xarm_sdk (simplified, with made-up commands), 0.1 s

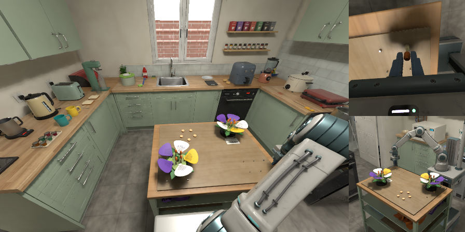R 356 -475 70, 1 0 -100, -100 4 -1, 15. Base. Camera 11 144 708, 81 -5 -59, -6 -100 0
arm.set_servo_cartesian([356.0, -475.4, 70.2, -179.6, -0.2, -92.4])
arm.set_gripper_position(117)
base.move(0.0, 0.0, 0.0)

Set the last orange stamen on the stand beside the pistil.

arm.set_servo_cartesian([355.5, -474.8, 69.9, -179.5, -0.3, -92.4])
arm.set_gripper_position(106)
